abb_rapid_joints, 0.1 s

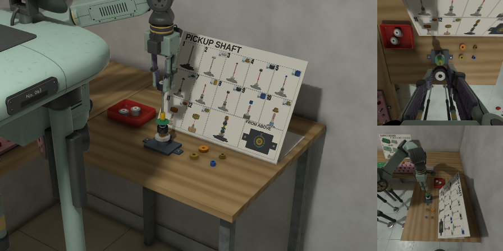R joints -60 109 62 115 60 105 -64, 601 -20 211, 0 0 -100, 1 -100 0, 30. Torso joints 572. Base. Camera -683 -969 953, 73 49 -48, 56 -83 1
MoveAbsJ [-60.0,109.2,62.3,114.5,60.0,105.0,-64.1], vmax, fine, tool0;
g_MoveTo 29.9;
Set_torso [572.5];
Set_base [0.0,0.0,0.0];

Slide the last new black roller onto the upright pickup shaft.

MoveAbsJ [-60.3,108.8,62.6,115.3,60.3,104.6,-64.3], vmax, fine, tool0;
g_MoveTo 0.0;
